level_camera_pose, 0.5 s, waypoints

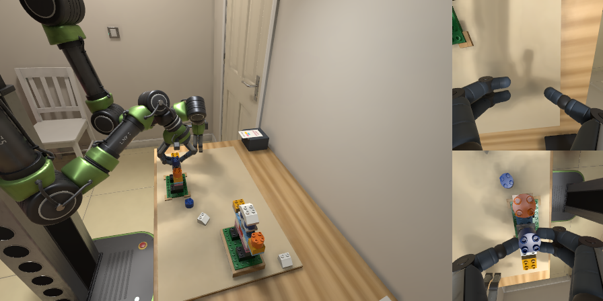R -163 459 609, -10 99 -3, -96 -11 -27, 22, tips 0 -19 127, 12 20 132, -12 20 131. L -103 527 819, 0 100 0, -3 0 100, 48, tips 0 33 129, 12 -32 130, -12 -32 131. Base. Camera 601, 3 55 84, 100 -5 0
R459615402490599497404489473022t500500500i500500500m500500500 L474632455500600500497500600048t500500500i500500500m500500500 B500500500

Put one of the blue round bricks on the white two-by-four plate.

R460618402487599494405486473007t500516493i500480487m500483490 Lt500499499
